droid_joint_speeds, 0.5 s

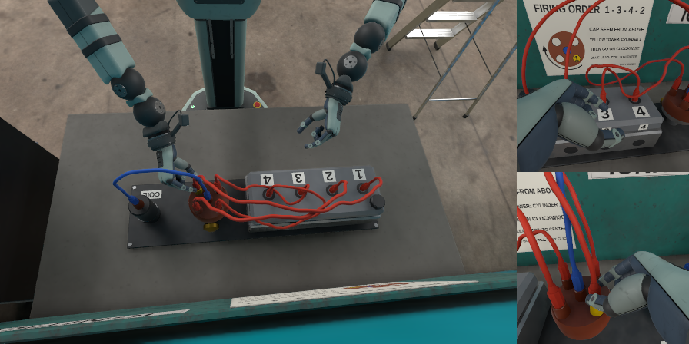R joints 120 20 28 94 1 23 24, 656 -84 161, 33 70 -64, 90 -43 0, 5, tips 12 27 104, 13 50 106, 5 38 52, -9 36 46. L joints 126 63 45 113 17 7 -11, 564 199 212, 20 -73 -65, -96 -26 0, 20, tips 13 -17 104, 13 -62 105, 6 -37 62, -9 -34 55. Torso joints 712. Base. Camera 896 5 829, -37 10 -92, 9 99 7

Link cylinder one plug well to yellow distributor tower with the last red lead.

[0.00, 0.00, 0.00, 0.00, 0.00, 0.00, 0.00, 0.85, -0.001, -0.012, 0.000, 0.000, 0.015, -0.001, 0.000, 0.000, 0.002, 0.000, 0.000, 0.000, 0.00, 0.00, 0.00, 0.00, 0.00, 0.00, 0.00, 0.50, 0.000, 0.017, 0.000, 0.000, -0.018, 0.000, 0.000, 0.000, 0.000, 0.000, 0.000, 0.000, 0.000, 0.000, 0.000, 0.000]
